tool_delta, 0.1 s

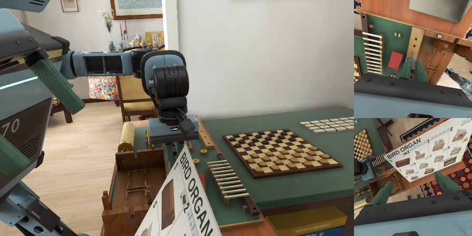R -144 88 227, 50 87 7, -5 11 -99, 110. L -18 310 491, 1 100 0, -99 1 -14, 12. Base. Camera 453, -2 36 93, 100 5 0

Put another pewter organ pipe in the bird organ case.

R500500500 L500500506500500500488 B500500500
